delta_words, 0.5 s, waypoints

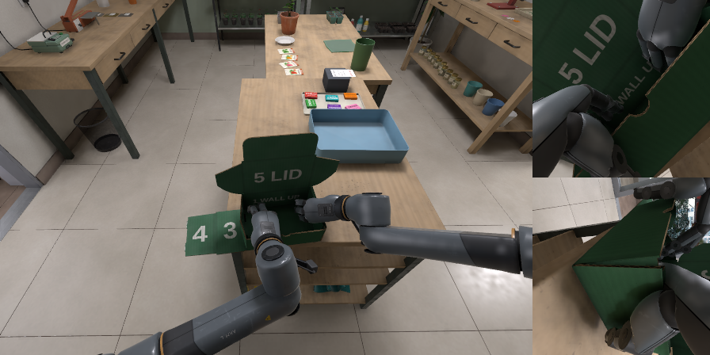R 139 633 422, -2 76 65, -99 6 -10, 23, tips 17 27 124, 25 67 124, 6 67 125, -14 67 121. L -11 610 337, -25 92 30, 1 31 -95, 96, tips 17 13 122, 29 -105 124, 6 -107 125, -18 -107 121. Base. Head 0 49. Camera 1438, 0 75 66, 100 0 0

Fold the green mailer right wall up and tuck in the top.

R right 3 down 9 away 2 tipaway 1 open 1t499500499i500500501m500500500r500500500 L up 60 near 2 tipaway 0t500500501i500498500m500500500r500500500 B500500500
